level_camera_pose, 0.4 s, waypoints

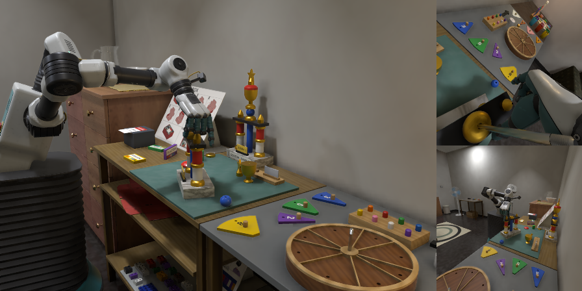R -59 294 1151, -4 100 3, 70 5 -71, 72, tips 15 -12 123, 15 106 124, 6 43 75, -10 40 66, -21 39 60. Base. Camera 1210, 0 27 96, 100 0 0
R485574538496600503570505429072t500500500i500500500m500500500r500500500l500500500 B500500500

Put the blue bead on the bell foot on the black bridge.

R483571531499600507571505430045t501519502i500481502
